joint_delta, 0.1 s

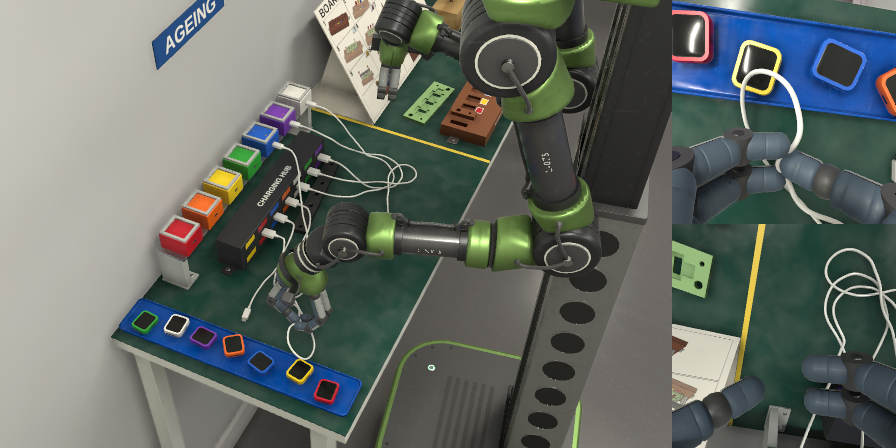R joints 0 -22 131 -39 -95 -105, 337 -288 157, 8 1 -100, -15 99 0, 23, tips 0 -21 129, 12 19 130, -12 19 130. L joints 8 -27 117 -1 -48 161, 358 293 60, 3 23 -97, 99 -11 0, 0, tips 0 6 129, 12 -5 131, -12 -5 131. Torso joints 777. Base. Camera 36 1174 1292, 19 -67 -72, -96 -27 0

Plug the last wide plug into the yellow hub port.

Rt500500500i500500500m500500500 L507492484514520495500t500495497i500504498m500505497 B500500500
